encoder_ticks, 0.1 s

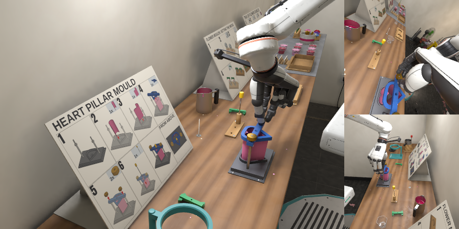R joints -62 22 99 -53 115 121, 328 340 134, 0 -1 -100, -6 -100 1, 12, tips 15 50 175, 35 85 178, 9 82 177, -14 58 81, -31 59 73. Torso joints 426. Base. Camera 25 1139 560, 56 -69 -46, -77 -63 0
1344,2294,3177,1444,3357,3425,12,15,50,175,35,85,178,9,82,177,-14,58,81,-31,59,73,426,0,0,2048

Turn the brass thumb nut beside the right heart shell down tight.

1398,2329,3125,1510,3421,3525,0,30,76,165,31,69,172,8,70,171,-14,60,80,-30,59,73,426,0,0,2048
